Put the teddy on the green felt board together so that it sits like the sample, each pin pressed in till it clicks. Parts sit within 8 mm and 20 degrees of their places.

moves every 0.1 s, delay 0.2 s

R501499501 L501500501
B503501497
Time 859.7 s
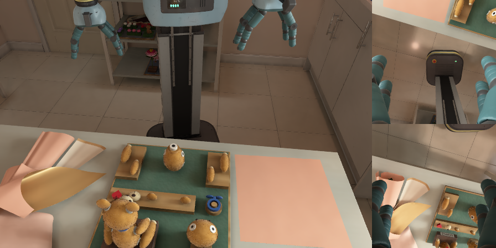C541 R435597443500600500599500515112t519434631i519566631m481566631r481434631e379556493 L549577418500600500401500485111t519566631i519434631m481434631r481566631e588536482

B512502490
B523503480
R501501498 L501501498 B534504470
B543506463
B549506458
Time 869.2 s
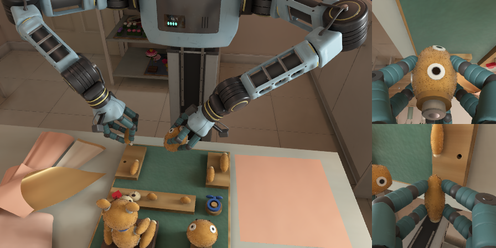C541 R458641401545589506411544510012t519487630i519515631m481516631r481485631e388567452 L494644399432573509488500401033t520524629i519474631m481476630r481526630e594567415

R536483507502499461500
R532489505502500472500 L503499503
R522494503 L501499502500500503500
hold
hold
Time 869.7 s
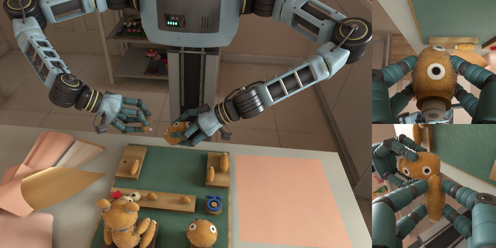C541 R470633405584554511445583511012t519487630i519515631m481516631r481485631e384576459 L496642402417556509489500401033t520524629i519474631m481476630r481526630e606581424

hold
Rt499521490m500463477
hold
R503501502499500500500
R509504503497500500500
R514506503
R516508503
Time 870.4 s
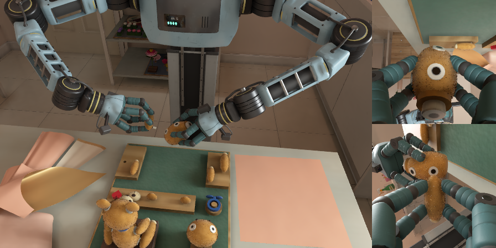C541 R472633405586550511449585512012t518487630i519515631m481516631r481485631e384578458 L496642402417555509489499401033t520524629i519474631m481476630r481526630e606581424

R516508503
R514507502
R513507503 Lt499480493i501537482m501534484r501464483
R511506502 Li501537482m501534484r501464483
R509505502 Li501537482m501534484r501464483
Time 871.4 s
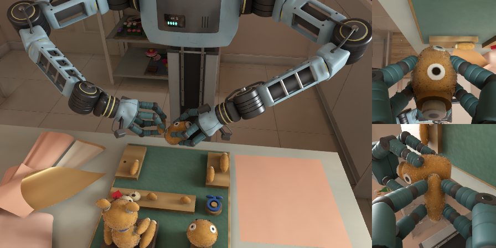C541 R481637406586551510449585510012t518487630i519515631m481516631r481485631e387580454 L496642402417555509489499401033t519524629i519474631m481476630r481526630e606581424

Li502536482m502534484r502464483
R504501502 Li502536482m502534484r502464483
R508504502 Li502536482m502534484r502464483
R513507503 L500500501i502536482m502534484r502464483
R516508503 Li502536483m502534484r502464483
R516508503 Li502536483m502534484r502464483
hold
R508503503t500522488i500465478m500464477r500535478
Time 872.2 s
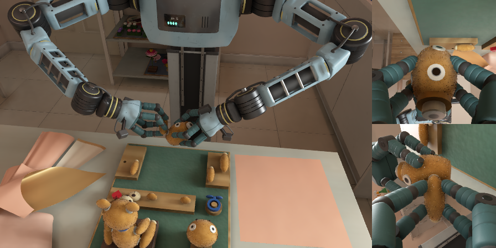C541 R482639406586551509448585510012t518487630i519515631m481516631r481485631e388581453 L497642402417555509489500401033t519524629i519474630m481476630r481526630e607581425

R500498502
R494495501
R491493501
R491494500
hold
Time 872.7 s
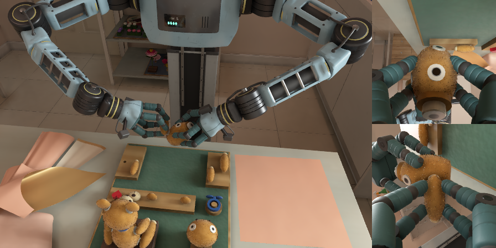C541 R482639406586551509448585510012t519487629i519515631m481516631r481485631e387581454 L497642402417556510488500401033t519524629i519474630m481476630r481526630e607581425

hold
R497497501
hold
hold
hold
R500499501t500511495i500481491m500480491r500520491
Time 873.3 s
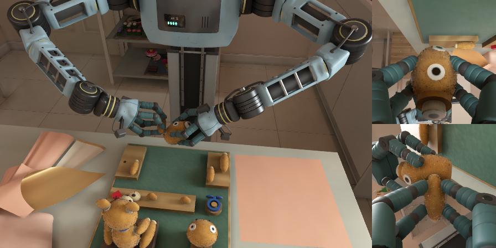C541 R481637406586551510448585510012t519487629i519515631m481516631r481485631e387581454 L495641402417555509489500401033t519524629i519474630m481476630r481526630e606581424

R501500501t499500500i500499500m500501500r500501500
Rt500498500i500502500m500502500r500498500
R499499501t500497500i500504500m500504500r500497500
R491494500
R482489498499500501500
R475488493499500508500t500498501r500498500
R472490487499501517500t500497501i500501500e498477498
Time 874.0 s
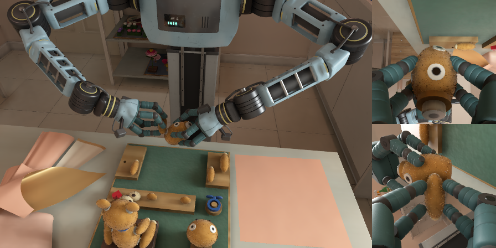C541 R480637406586551510449585510019t519484630i519519631m481520631r481481631e387581455 L496642402417555509489499401033t519524629i519474630m481476630r481526630e606581424

R476498480498501529500t500497501e505467485
R481505474498502540500
R485511470497503547500i500501500
R486513467496504551500t500499500
R486514466495504552500
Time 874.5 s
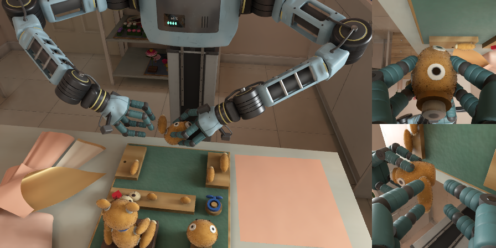C541 R471635401571570508430571509023t519481631i519520631m481521631r481480631e387572453 L495642402417555509489499401033t519524629i519474630m481476630r481526630e606581424

R486516467495504551500
R489522473495504541500e558477457
R492527481496503530500
R496523489 L500499501
hold
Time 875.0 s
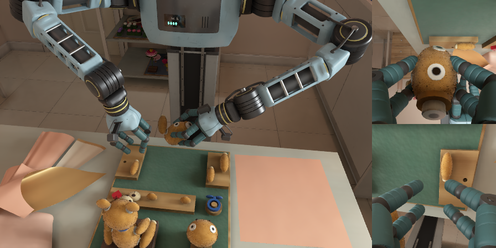C541 R464643388515599503402514511025t519480631i519521631m481521631r481480631e404558435 L496642402417555509489499401033t519524629i519474630m481476630r481526630e606581424

hold
hold
hold
hold
R499513501
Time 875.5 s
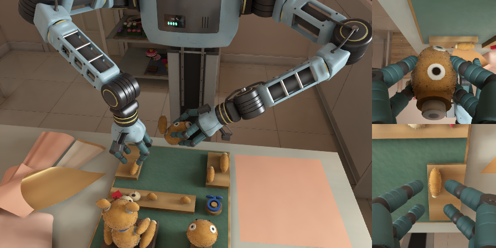C541 R463649385501600500401500512025t519480631i519521631m481521631r481480631e412558430 L496642402417555509489499401033t519524629i519474630m481476630r481526630e606581424

R498526500
R498532500
R499529500
R499519500
R500509501
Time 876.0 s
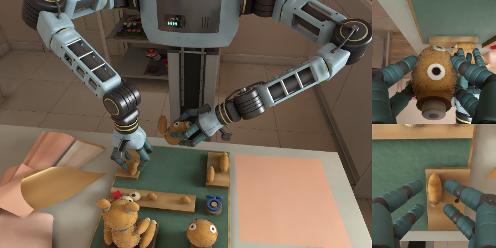C541 R463656385500600501401500512025t519480631i519521631m481521631r481480631e413561429 L496642402417555509489499401033t519524629i519474630m481476630r481526630e606581424

hold
hold
hold
Rt500504500i500496500m500495500r500506500
hold
Rt500504500i500496500m500495500
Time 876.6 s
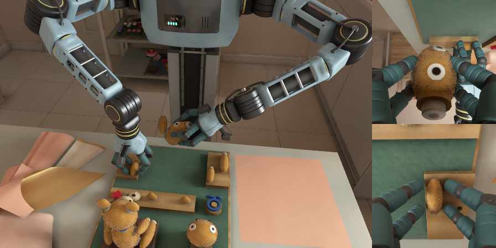C541 R463659385500600500401500512025t519480631i519521631m481521631r481480631e414564428 L496642402417555509489499401033t519524629i519474630m481476630r481526630e606581424

Rt500504500i500496500m500495500r500506500
Rt500504500i500496500m500495500r500506500
Rt500504500i500496500m500495500r500506500
Rt500504500i500496500m500500499r500501499
Rt500504499i500494498m500492497r500508497
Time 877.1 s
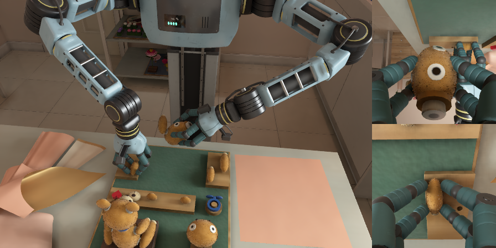C541 R463659385500600500401500512014t519486631i519515631m481515631r481487632e414564428 L496642402417555509489499401033t519524629i519474630m481476630r481526630e606581424

Rt500512494i500480490m500478489r500522488
Rt500520489i500469482m500467481r500533480
R500499501t500516492i500475487m500473486r500528485
R500493501t500514493m500474486r500527485
R500487501
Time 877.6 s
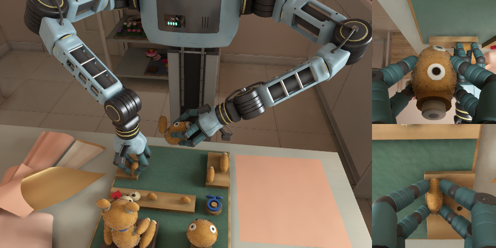C541 R462659385500600500401500512008t519489630i519513630m481512631r481489631e414564428 L496642402417555509489499401033t519524629i519474630m481476630r481526630e606581424

R500481501i500475487
R500478502
R501473504500498499500
R503467509499495496500
R508458521497487491500
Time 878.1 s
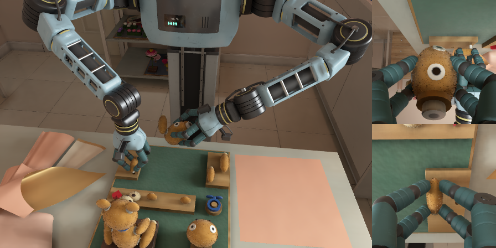C541 R463655385500600500401500512007t519489630i519513630m481512631r481489631e413561429 L496642402417555509489499401033t519524629i519474630m481476630r481526630e606581424

R512450533495480485500t499515493i500474486m500472485r500528484
R518443542494474480500t499517491i500471483m500469482r500531481e460483536
R524442546494471478500t499519489i500468479m500466478r500534477
R537448543495472479500t500520489i500466478m500465477r500535476
R548458536495476482500
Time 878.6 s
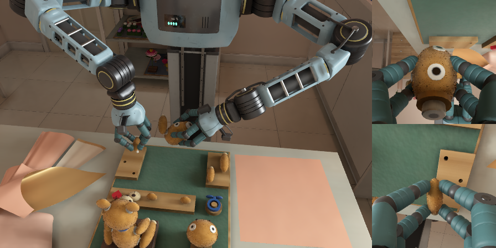C541 R465641391510599497401510498007t519489630i519513630m481512631r481489631e402554437 L496642402417555509489499401033t519524629i519474630m481476630r481526630e606581424

R551471525497482486500i500467479
R547483516498488490500
R533491509499493494500
hold
R508498503500498498500t499518491i500470482m500469480r500533479
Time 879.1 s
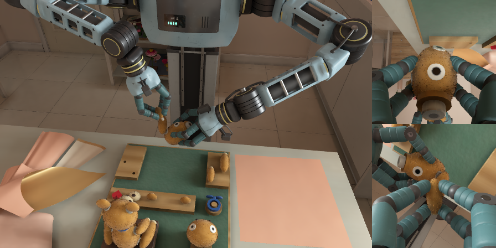C541 R483623405536593498412533465007t519490630i519512630m481512631r481489631e398552442 L496642402417555509489499401033t519524629i519474630m481476630r481526630e606581424

Rt499513494i500476487m500475486r500527485
hold
hold
R502508499
R505515498
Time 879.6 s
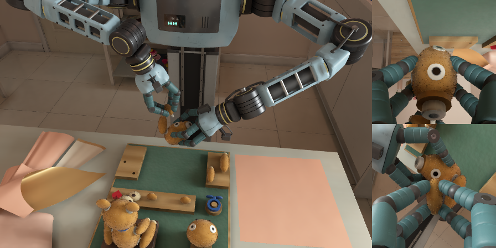C541 R487622407538592499415535461007t519489630i519512630m481512631r481489631e400552440 L496642402417555509489499401033t519524629i519474630m481476630r481526630e606581424

R506519498e509504491
R506517499
R505513500
R505511501
hold
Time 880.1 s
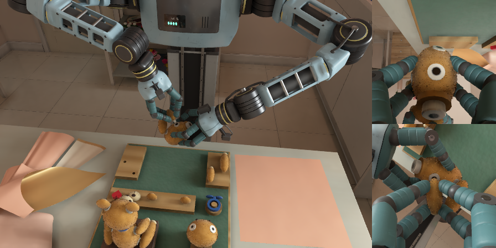C541 R489627406539592500415535461007t519489630i519512630m481512631r481489631e402554438 L496642402417555509489499401033t519524629i519474630m481476630r481526630e606581424

hold
hold
hold
R500500501
hold
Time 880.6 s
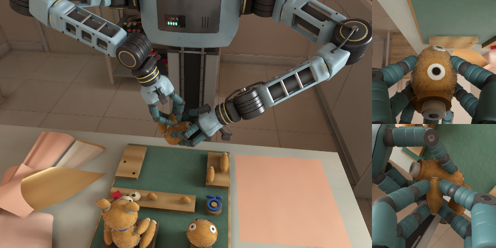C541 R490630406539592499415535461007t519489630i519512630m481512631r481489631e403555437 L496642402417555509489499401033t519524629i519474630m481476630r481526630e606581424

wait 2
R502505501
R504510501
R506515501
R507516501t500515493i500474486m500473484r500529483
R505515501t500517491i500471483m500470481r500532480
R503511501t500520489i500469481m500467479r500534478
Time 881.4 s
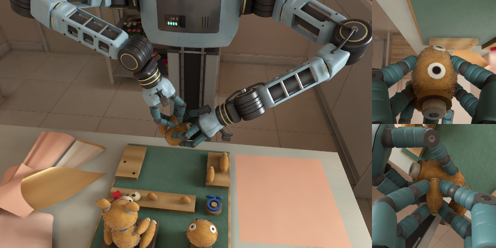C541 R491632405539592499415535461007t519489630i519512630m481512631r481489631e404555436 L496643402417555509489500401034t519524630i519474631m481476630r481526630e606582424

R500503502t500521488i500467479m500466477r500536476
R497496502
R495491502
R495489502
R496491501
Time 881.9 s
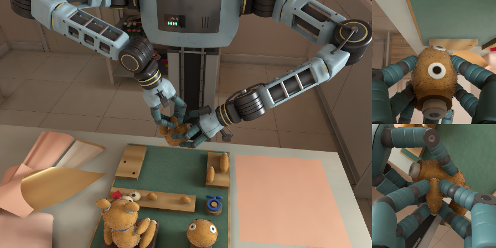C541 R491632405539592499415535461007t519489629i519512630m481511630r481489631e404556436 L496643402417555509489499401034t519524630i519474630m481476630r481526630e606582425

Rt499518490i500471482m500469480r500533479
Rt499519490i500469481m500467479r500534478
Rt500521489i500468479m500466477r500535476
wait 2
R499499501t500511495i500482492m500481491r500520490
R500500501t499500500i500499500m500501500r500499500
